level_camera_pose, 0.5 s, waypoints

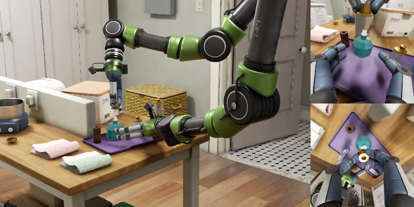R -141 399 1514, 0 100 4, 2 -4 100, 14, tips 0 -15 145, 12 15 146, -12 17 146. L -101 487 1495, -82 24 52, 53 0 85, 77, tips 0 48 146, 12 -46 147, -12 -46 147. Base. Camera 532, 0 26 97, 100 1 0
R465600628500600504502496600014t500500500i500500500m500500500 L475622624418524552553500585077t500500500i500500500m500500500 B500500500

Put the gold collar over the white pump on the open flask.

R464601630500600504500496600000t500512495i500491497m500489496 L465625630417524551553500585078
